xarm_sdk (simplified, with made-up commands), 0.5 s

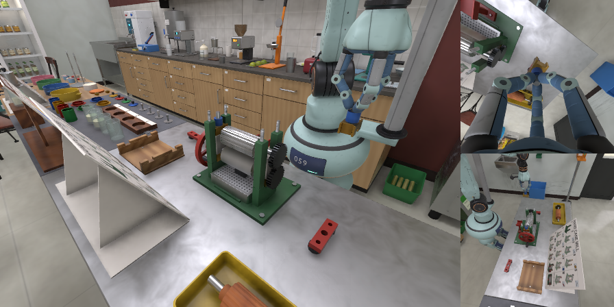R 299 176 287, -1 0 -100, -1 100 0, 6, tips 0 -12 146, 9 5 146, -10 6 146. Base. Camera 751 278 424, -61 -59 -52, -69 72 -1
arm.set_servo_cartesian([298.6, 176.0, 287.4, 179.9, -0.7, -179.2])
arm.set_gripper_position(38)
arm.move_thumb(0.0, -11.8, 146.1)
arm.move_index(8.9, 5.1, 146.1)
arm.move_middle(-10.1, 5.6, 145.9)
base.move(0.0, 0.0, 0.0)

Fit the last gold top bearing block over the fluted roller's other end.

arm.set_servo_cartesian([353.4, 67.7, 293.8, 180.1, -1.8, -179.2])
arm.set_gripper_position(0)
arm.move_thumb(0.0, 1.0, 139.3)
arm.move_index(-5.1, -4.9, 137.1)
arm.move_middle(4.8, -3.2, 136.2)
base.move(0.0, -0.2, 0.0)
